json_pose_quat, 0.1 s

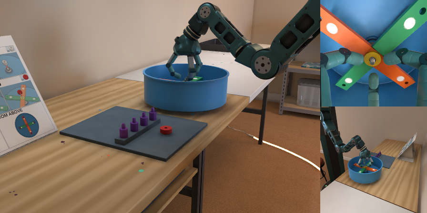R 480 297 88, 1 1 -100, -55 -83 -1, 37, tips 0 -27 136, 23 13 136, -23 13 136. Base. Camera -633 684 370, 92 -24 -31, -25 -97 1
{"arm": {"position": [0.480, 0.297, 0.088], "rotation": [0.004, -0.958, 0.288, -0.002], "gripper": 0.037, "thumb": [0.000, -0.027, 0.136], "index": [0.023, 0.013, 0.136], "middle": [-0.023, 0.013, 0.136]}, "base": [0.000, 0.000, 0.000]}

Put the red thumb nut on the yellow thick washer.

{"arm": {"position": [0.481, 0.297, 0.121], "rotation": [0.016, -0.957, 0.288, -0.013], "gripper": 0.038, "index": [0.024, 0.013, 0.136]}}
